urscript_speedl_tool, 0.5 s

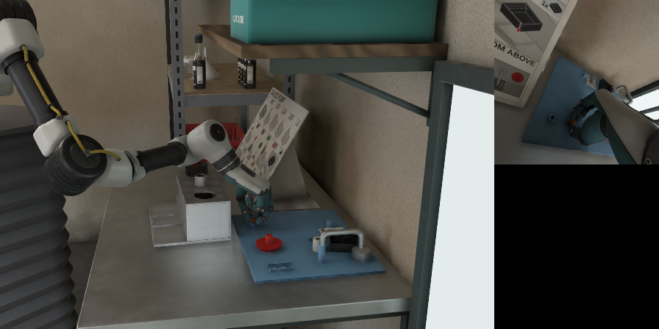R 17 484 1168, 0 100 0, 100 0 -10, 9, tips 15 34 124, 24 58 126, 6 58 126, -10 40 66, -22 39 60. Base. Camera 517, 0 29 96, 100 0 0

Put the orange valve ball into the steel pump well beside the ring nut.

speedl(in_tool([0.000, 0.000, 0.000, 0.00, 0.00, 0.00]), a=5)
rq_move(255)
set_thumb([0.001, 0.013, -0.003])
set_index([-0.001, -0.008, -0.002])
set_middle([0.000, -0.008, -0.002])
set_ring([0.000, 0.000, -0.004])
set_little([0.001, 0.002, -0.003])
set_base([0.000, 0.000, 0.000])
